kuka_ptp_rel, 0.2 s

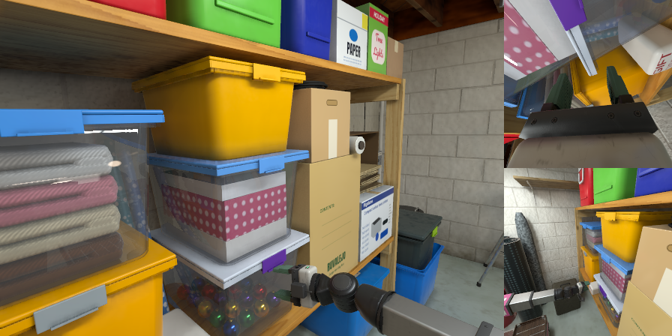R joints 4 89 107 131 63 -18 36, 893 -21 304, 97 20 -15, -18 15 -97, 57. Camera 427 523 749, 71 -69 -16, -70 -71 -4

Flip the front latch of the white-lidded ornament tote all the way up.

PTP_REL {A1 0.79, A2 -1.49, A3 2.9, A4 2.8, A5 14.91, A6 3.98, A7 -17.97}
